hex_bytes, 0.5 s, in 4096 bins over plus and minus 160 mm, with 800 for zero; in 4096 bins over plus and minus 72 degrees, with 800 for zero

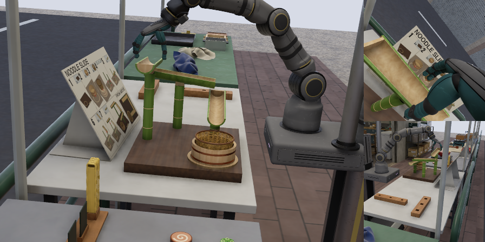R -78 280 1433, 0 100 1, -100 0 6, 70, tips 11 -2 104, 18 81 105, 3 81 105. Base. Camera 582, 2 32 95, 100 -6 0

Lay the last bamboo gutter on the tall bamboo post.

6D65025BA800800800216800800800800800800800800800800800800
